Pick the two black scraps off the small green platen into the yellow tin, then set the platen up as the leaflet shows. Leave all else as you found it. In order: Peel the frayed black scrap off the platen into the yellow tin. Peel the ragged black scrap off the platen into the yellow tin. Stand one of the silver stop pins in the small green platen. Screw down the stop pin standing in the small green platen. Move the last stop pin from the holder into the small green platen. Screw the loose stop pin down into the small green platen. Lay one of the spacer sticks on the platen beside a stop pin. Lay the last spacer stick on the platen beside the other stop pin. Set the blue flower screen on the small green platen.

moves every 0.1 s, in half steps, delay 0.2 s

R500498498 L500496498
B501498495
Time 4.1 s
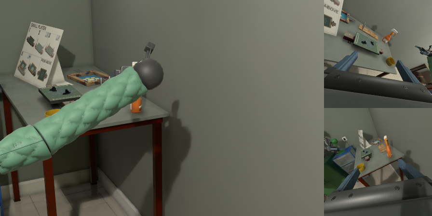C518 R476601634475527593597513522110e387625521 L328611742594533507521458412110e160607692

B505494484
R501498496 B510488469
L503498495 B514481454
L505498495 B517477443
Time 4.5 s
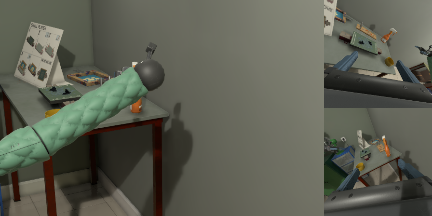C518 R482601623480527594598513518110e388625514 L339611738595532502517457411110e169608696

B519474435
B520472433
B520472431
B518475436
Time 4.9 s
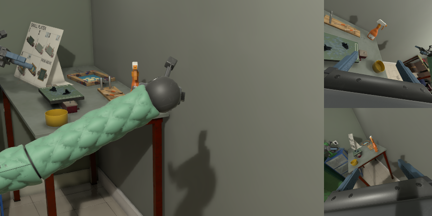C518 R500602575498527596599513499110e386625487 L382611715593533484500457410110e206608706

B516477442
B513482457
B509488470
B505494485
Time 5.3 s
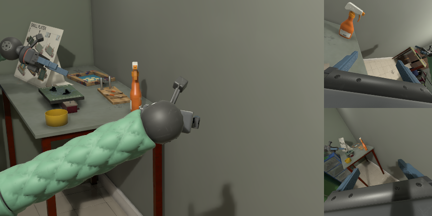C518 R507602531514527595598513482110e380625463 L414611689589533469485458411110e239607710

hold
hold
hold
hold
